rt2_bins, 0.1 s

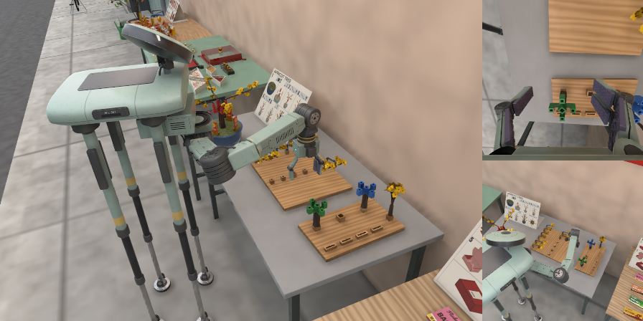R 618 -182 216, -4 -2 -100, 95 31 -4, 99. Base. Camera 372 -1325 1070, 1 83 -56, 99 -7 -8

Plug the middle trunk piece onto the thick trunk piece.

0 133 110 121 129 126 130 44 128 128 128
